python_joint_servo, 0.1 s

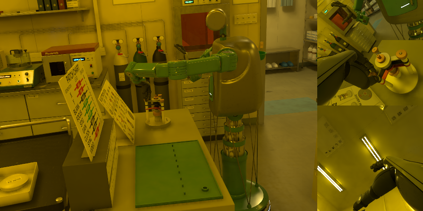R joints 42 70 -82 138 -105 -93 112, 376 -251 347, 93 0 36, -36 0 93, 96, tips 15 -12 123, 21 106 124, 4 106 125. L joints 98 39 -95 73 129 -76 -77, 517 181 168, 0 -1 -100, 25 97 -1, 11, tips 21 -34 124, 25 -59 125, 5 -61 125. Torso joints 331. Base. Camera 211 1930 702, 13 -94 -31, -99 -11 -8
right.servo_j([0.729, 1.222, -1.438, 2.417, -1.841, -1.629, 1.947])
right.gripper.move(0.096)
right.move_thumb(0.015, -0.012, 0.123)
right.move_index(0.021, 0.106, 0.124)
right.move_middle(0.004, 0.106, 0.125)
left.servo_j([1.714, 0.682, -1.663, 1.267, 2.253, -1.328, -1.339])
left.gripper.move(0.011)
left.move_thumb(0.021, -0.034, 0.124)
left.move_index(0.025, -0.059, 0.125)
left.move_middle(0.005, -0.061, 0.125)
torso.move(0.331)
base.move(0.000, 0.000, 0.000)

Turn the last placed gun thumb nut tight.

right.servo_j([0.729, 1.222, -1.438, 2.416, -1.840, -1.630, 1.949])
left.servo_j([1.708, 0.661, -1.656, 1.233, 2.257, -1.364, -1.382])
left.gripper.move(0.000)
left.move_thumb(0.014, -0.065, 0.109)
left.move_index(0.022, -0.046, 0.120)
left.move_middle(0.005, -0.045, 0.118)
